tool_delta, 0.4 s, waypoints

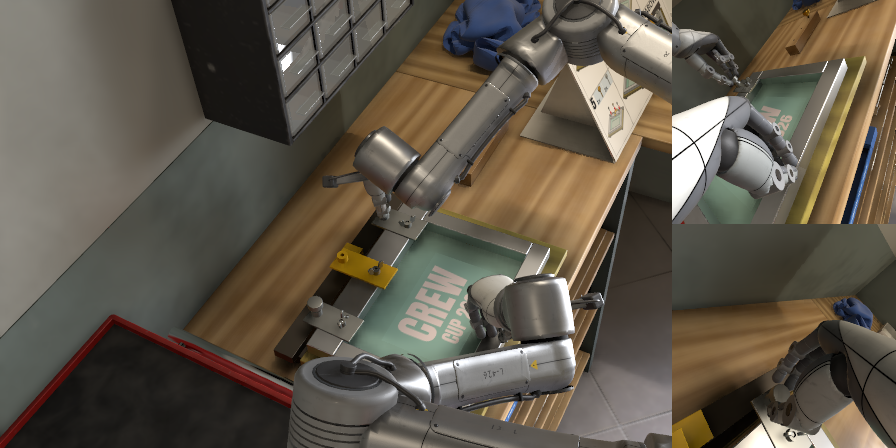R -32 1025 1000, 0 100 1, 1 -1 100, 21, tips 15 31 134, 26 68 135, 7 68 134, -11 46 60. L 136 1048 734, 0 100 1, 36 1 -93, 0, tips 18 -44 133, 24 -57 134, 6 -59 134, -11 -61 131. Base. Camera 1926, -8 73 68, 99 11 0

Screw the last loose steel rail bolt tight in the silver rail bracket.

R499501501501501409503t500499500i500503500m500502500r500499500 L498501511499500499501t499501501i500499501m500499501r500499500 B500500500
